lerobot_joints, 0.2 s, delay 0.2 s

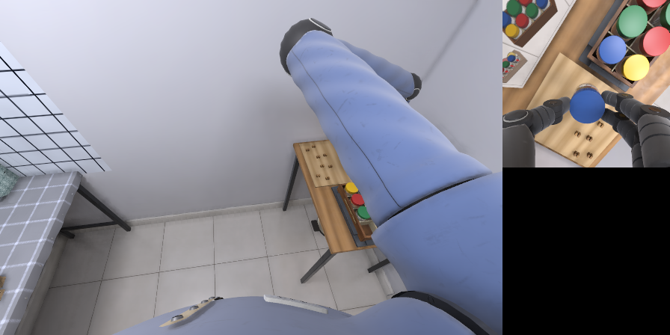R joints 91 -13 113 92 67 0 65, 749 -515 153, 0 0 -100, -61 80 0, 44, tips 0 -34 176, 15 32 178, -15 33 178. Torso joints 885. Base. Camera 134 -6 894, 61 -1 -79, -2 -100 0
{"j1.pos": 90.6, "j2.pos": -13.4, "j3.pos": 113.1, "j4.pos": 91.6, "j5.pos": 66.7, "j6.pos": -0.5, "j7.pos": 64.7, "grip.pos": 29, "thumb_x.pos": 0.0, "thumb_y.pos": -34.0, "thumb_z.pos": 176.0, "index_x.pos": 15.2, "index_y.pos": 32.0, "index_z.pos": 177.9, "middle_x.pos": -15.2, "middle_y.pos": 32.7, "middle_z.pos": 178.3, "t1.pos": 885.5, "forward.pos": 0.0, "left.pos": 0.0, "turn_left.pos": 0.0}

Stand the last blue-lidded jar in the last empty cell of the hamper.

{"j1.pos": 91.1, "j2.pos": -15.9, "j3.pos": 112.2, "j4.pos": 105.5, "j5.pos": 68.7, "j6.pos": -4.7, "j7.pos": 49.5, "grip.pos": 19, "thumb_x.pos": 0.0, "thumb_y.pos": -10.9, "thumb_z.pos": 169.4, "index_x.pos": 15.2, "index_y.pos": 15.0, "index_z.pos": 173.1, "middle_x.pos": -15.2, "middle_y.pos": 12.8, "middle_z.pos": 173.2, "t1.pos": 882.3, "forward.pos": 0.0, "left.pos": 0.1, "turn_left.pos": 0.0}
